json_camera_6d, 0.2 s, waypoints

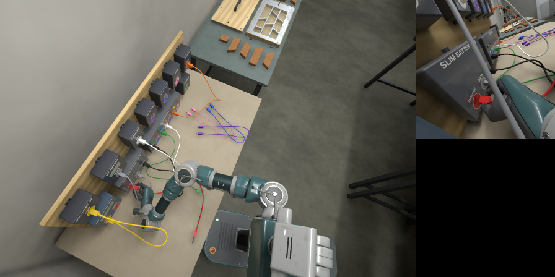R -383 263 1099, -82 -18 54, 43 -81 39, 0, tips 12 42 122, 15 66 125, 7 45 62, -10 43 56, -22 42 51. Base. Camera 1211, 9 -39 -91
{"arm": {"position": [-0.383, 0.263, 1.099], "rotation": [-0.366, -0.554, -0.748, 0.434, -0.813, 0.389], "gripper": 0.000, "thumb": [0.012, 0.042, 0.122], "index": [0.015, 0.066, 0.125], "middle": [0.007, 0.045, 0.062], "ring": [-0.010, 0.043, 0.056], "little": [-0.022, 0.042, 0.051]}, "base": [0.000, 0.000, 0.000]}

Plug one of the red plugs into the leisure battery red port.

{"arm": {"position": [-0.400, 0.256, 1.099], "rotation": [-0.358, -0.554, -0.751, 0.433, -0.812, 0.392], "gripper": 0.000, "thumb": [0.022, 0.079, 0.097], "index": [0.025, 0.018, 0.097], "middle": [0.007, 0.044, 0.063], "ring": [-0.010, 0.043, 0.056], "little": [-0.021, 0.041, 0.051]}, "base": [0.000, 0.000, 0.000]}
